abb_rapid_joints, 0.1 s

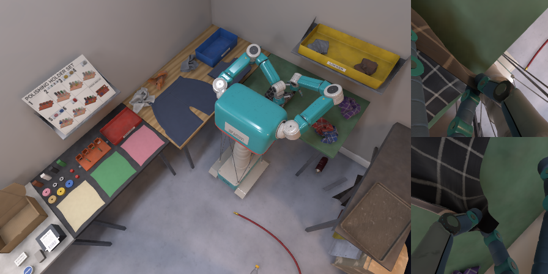R joints 107 41 -101 105 78 -61 106, 508 -86 916, 41 3 -91, 88 -26 39, 0, tips 0 -6 124, 75 0 122, 0 6 124, -76 0 122. L joints 111 20 -89 111 -84 57 22, 286 -86 914, 1 -23 -97, 0 -97 23, 0, tips 0 2 125, 83 0 119, 0 -6 128, -75 0 122. Torso joints 391. Base. Camera -709 -375 2350, 30 35 -89, 65 -76 -8
T_ROB_R: MoveAbsJ [107.2,41.0,-101.4,105.1,77.7,-60.7,106.4], vmax, fine, tool0;
T_ROB_R: g_MoveTo 0.0;
T_ROB_R: Set_thumb [0.0,-5.6,124.5];
T_ROB_R: Set_index [74.9,0.0,121.6];
T_ROB_R: Set_middle [0.0,6.0,124.2];
T_ROB_R: Set_ring [-75.7,0.0,121.5];
T_ROB_L: MoveAbsJ [110.7,19.7,-89.3,110.6,-83.9,56.7,22.1], vmax, fine, tool0;
T_ROB_L: g_MoveTo 0.0;
T_ROB_L: Set_thumb [0.0,2.2,124.6];
T_ROB_L: Set_index [83.1,0.0,118.8];
T_ROB_L: Set_middle [0.0,-6.0,127.7];
T_ROB_L: Set_ring [-75.5,0.0,122.1];
Set_torso [390.5];
Set_base [0.0,0.0,0.0];

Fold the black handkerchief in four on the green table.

T_ROB_R: MoveAbsJ [106.1,43.5,-103.0,105.7,78.3,-58.7,104.1], vmax, fine, tool0;
T_ROB_R: Set_thumb [0.0,9.2,115.7];
T_ROB_R: Set_index [75.0,0.0,121.6];
T_ROB_R: Set_middle [0.0,-12.9,112.2];
T_ROB_R: Set_ring [-75.4,0.0,121.7];
T_ROB_L: MoveAbsJ [109.9,16.0,-90.0,107.3,-85.7,55.4,22.7], vmax, fine, tool0;
T_ROB_L: Set_thumb [0.0,-13.5,114.9];
T_ROB_L: Set_index [85.5,0.0,117.8];
T_ROB_L: Set_middle [0.0,19.9,113.1];
T_ROB_L: Set_ring [-75.8,0.0,122.0];
